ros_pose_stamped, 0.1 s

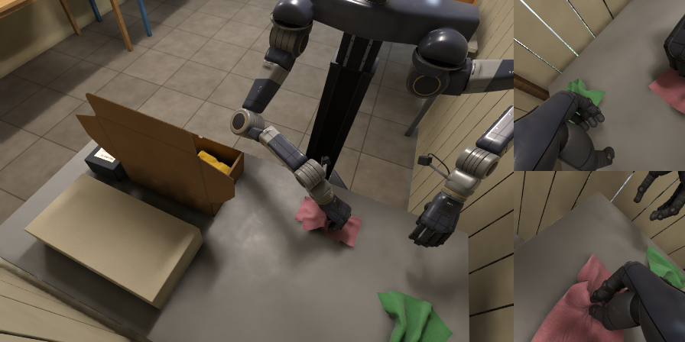R 419 118 796, 1 1 -100, 0 100 1, 0, tips 16 39 124, 22 50 126, 8 49 126, -13 47 122, -28 49 110. L 410 338 902, 0 0 -100, -98 17 0, 40, tips 15 -19 124, 21 -74 125, 4 -74 125, -12 -75 122, -28 -77 110. Base. Camera 918 31 1642, -55 -21 -81, -40 91 4
right_pose: {position: {x: 0.4191, y: 0.1181, z: 0.7959}, orientation: {x: -0.001, y: 1.000, z: 0.003, w: 0.004}}
right_gripper: {position: 0.0000}
right_thumb: {thumb_x: 0.0159, thumb_y: 0.0393, thumb_z: 0.1244}
right_index: {index_x: 0.0223, index_y: 0.0504, index_z: 0.1257}
right_middle: {middle_x: 0.0075, middle_y: 0.0490, middle_z: 0.1259}
right_ring: {ring_x: -0.0129, ring_y: 0.0471, ring_z: 0.1220}
right_little: {little_x: -0.0280, little_y: 0.0490, little_z: 0.1096}
left_pose: {position: {x: 0.4098, y: 0.3378, z: 0.9018}, orientation: {x: -0.642, y: 0.766, z: 0.001, w: 0.000}}
left_gripper: {position: 0.0403}
left_thumb: {thumb_x: 0.0151, thumb_y: -0.0191, thumb_z: 0.1239}
left_index: {index_x: 0.0210, index_y: -0.0744, index_z: 0.1252}
left_middle: {middle_x: 0.0039, middle_y: -0.0744, middle_z: 0.1253}
left_ring: {ring_x: -0.0123, ring_y: -0.0748, ring_z: 0.1217}
left_little: {little_x: -0.0280, little_y: -0.0768, little_z: 0.1097}
base: {forward: 0.0000, left: 0.0000, turn_left: 0.000}

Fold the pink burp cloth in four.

right_pose: {position: {x: 0.4183, y: 0.1175, z: 0.8051}, orientation: {x: -0.001, y: 1.000, z: 0.001, w: 0.003}}
right_thumb: {thumb_x: 0.0203, thumb_y: 0.0755, thumb_z: 0.1050}
right_index: {index_x: 0.0184, index_y: 0.0282, index_z: 0.1146}
right_middle: {middle_x: 0.0047, middle_y: 0.0381, middle_z: 0.1198}
right_little: {little_x: -0.0279, little_y: 0.0489, little_z: 0.1096}
left_pose: {position: {x: 0.4100, y: 0.3376, z: 0.9017}, orientation: {x: -0.642, y: 0.766, z: 0.001, w: 0.000}}
left_gripper: {position: 0.0404}
left_thumb: {thumb_x: 0.0152, thumb_y: -0.0189, thumb_z: 0.1239}
left_index: {index_x: 0.0210, index_y: -0.0745, index_z: 0.1252}
left_middle: {middle_x: 0.0040, middle_y: -0.0740, middle_z: 0.1253}
left_ring: {ring_x: -0.0123, ring_y: -0.0748, ring_z: 0.1216}
left_little: {little_x: -0.0280, little_y: -0.0770, little_z: 0.1096}
